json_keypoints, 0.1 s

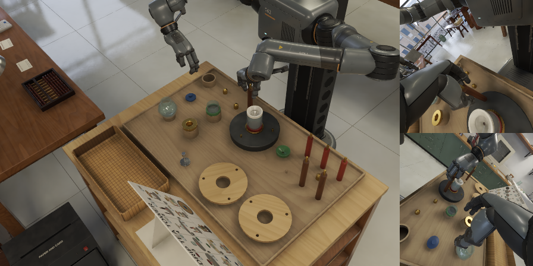R 520 -83 229, 0 -1 -100, -1 100 -1, 71, tips 16 3 123, 28 90 125, 6 90 124, -13 40 67. L 392 136 166, 1 0 -100, 26 97 0, 33, tips 16 -21 123, 26 -71 125, 6 -70 124, -13 -42 60. Base. Camera 1092 943 1173, -33 -57 -75, -81 58 -9
{"right": {"points": [520.1, -82.2, 348.8, 520.7, -128.3, 229.0, 520.1, -37.2, 228.5], "thumb": [16.2, 2.5, 123.4], "index": [27.5, 90.2, 124.7], "middle": [5.6, 90.0, 124.3], "ring": [-13.1, 40.3, 66.5]}, "left": {"points": [391.2, 135.6, 285.8, 398.7, 161.4, 165.9, 384.9, 110.0, 165.8], "thumb": [16.3, -21.0, 123.5], "index": [25.7, -71.1, 125.0], "middle": [5.6, -70.5, 124.3], "ring": [-13.4, -41.9, 60.2]}, "base": [0.0, 0.0, 0.000]}

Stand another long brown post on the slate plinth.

{"right": {"points": [520.2, -82.1, 348.7, 520.7, -128.1, 228.9, 520.2, -37.4, 228.5], "thumb": [16.3, 2.6, 123.4], "index": [27.6, 89.8, 124.7], "middle": [5.6, 89.6, 124.3], "ring": [-13.1, 40.6, 66.5]}, "left": {"points": [391.3, 135.6, 285.9, 399.1, 162.5, 166.0, 384.7, 108.8, 165.9], "index": [25.8, -73.3, 125.0], "middle": [5.6, -72.4, 124.3], "ring": [-13.4, -40.9, 65.2]}, "base": [0.1, 0.0, 0.000]}
